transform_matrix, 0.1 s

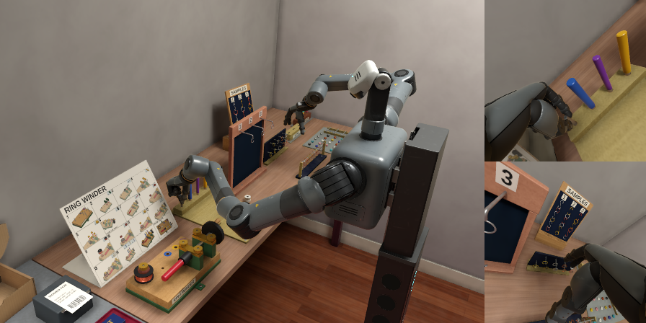R 502 -501 215, 1 1 -100, 86 -50 1, 96, tips 17 -11 122, 29 104 124, 6 105 125, -13 40 67. L 715 78 63, -1 0 -100, -99 17 1, 0, tips 15 -38 123, 24 -56 124, 6 -44 65, -13 -41 57. Base. Camera -242 1338 1069, 42 -78 -47, -87 -50 4
right matrix: 0.502 0.865 0.011 0.502 0.865 -0.502 0.007 -0.501 0.011 0.006 -1.000 0.215; gripper: 0.096; thumb: 0.017 -0.011 0.122; index: 0.029 0.104 0.124; middle: 0.006 0.105 0.125; ring: -0.013 0.040 0.067
left matrix: -0.168 -0.986 -0.008 0.715 -0.986 0.168 0.000 0.078 0.002 0.008 -1.000 0.063; gripper: 0.000; thumb: 0.015 -0.038 0.123; index: 0.024 -0.056 0.124; middle: 0.006 -0.044 0.065; ring: -0.013 -0.041 0.057
base: 0.000 0.000 0.000

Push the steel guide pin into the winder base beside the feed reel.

right matrix: 0.502 0.865 0.011 0.501 0.865 -0.502 0.007 -0.501 0.011 0.006 -1.000 0.215; thumb: 0.017 -0.010 0.122; ring: -0.013 0.040 0.066
left matrix: -0.168 -0.986 -0.008 0.715 -0.986 0.168 0.000 0.078 0.002 0.008 -1.000 0.066; thumb: 0.018 -0.048 0.120; index: 0.023 -0.047 0.121; middle: 0.006 -0.044 0.064; ring: -0.013 -0.042 0.057
